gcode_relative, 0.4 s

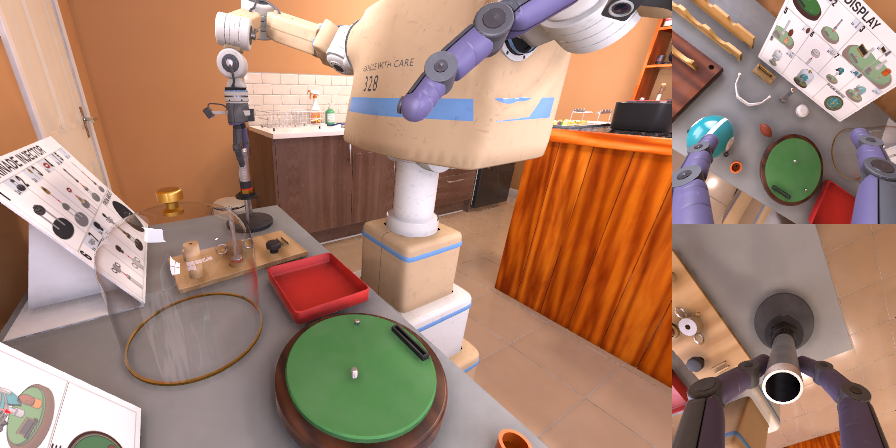R 317 -346 972, 0 0 -100, -46 -89 0, 21, tips 0 -20 145, 0 18 146. L 345 436 1114, 55 3 -83, 54 -78 33, 126, tips 0 75 146, 0 -74 147. Base. Camera 520 516 1139, -46 -80 -39, -87 50 1

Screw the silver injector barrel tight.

T1 G91 G1 X-0.7 Y0.8 Z-1.3 A-0.1 B0.1 C-45.0 S6.9
T1 M100 (thumb) 0.0 3.0 -1.7
T1 M100 (index) 0.0 -3.6 -3.3
T2 G91 G1 X-0.1 Y0.3 Z-0.1
